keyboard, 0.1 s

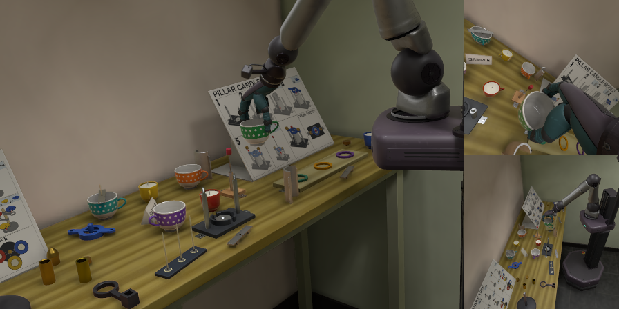R 30 372 1471, 0 100 0, -61 0 79, 72, tips 15 2 124, 24 91 125, 6 89 126, -10 42 56, -22 41 51. Base. Camera 590, -3 29 96, 99 10 0

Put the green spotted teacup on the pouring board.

> d18 f2 w16 e3 x15
